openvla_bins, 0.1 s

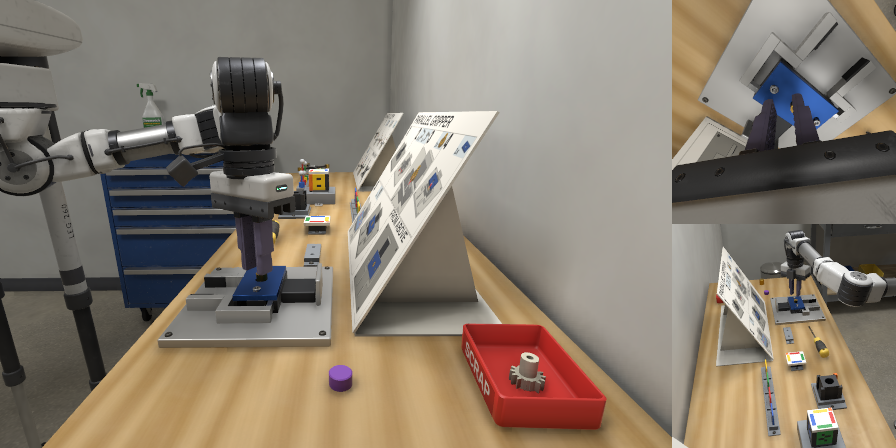R -107 52 514, 2 96 27, -79 -15 59, 20. Base. Camera 1065, -1 -96 -28

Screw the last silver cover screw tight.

128 127 131 127 86 116 46 128 128 128
